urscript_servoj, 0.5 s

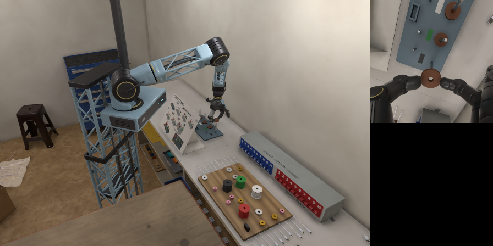R joints -36 74 38 90 -63 42 41, 389 622 131, -1 -1 -100, 44 90 -1, 34, tips 0 -31 158, 30 116 164, 0 26 160, -30 110 168. Torso joints 795. Base. Camera 758 -1016 1156, -30 79 -53, 94 34 -2
servoj([-0.6251, 1.2852, 0.6674, 1.5666, -1.1068, 0.7253, 0.7183])
rq_move(198)
set_thumb([0.000, -0.031, 0.158])
set_index([0.030, 0.116, 0.164])
set_middle([0.000, 0.026, 0.160])
set_ring([-0.030, 0.110, 0.168])
set_torso([0.795])
set_base([0.000, 0.000, 0.0000])

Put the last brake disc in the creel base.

servoj([-0.6331, 1.2993, 0.6556, 1.5577, -1.1186, 0.7093, 0.7255])
rq_move(222)
set_thumb([0.000, -0.029, 0.157])
set_index([0.030, 0.117, 0.164])
set_middle([0.000, 0.024, 0.159])
set_base([0.000, 0.000, 0.0004])
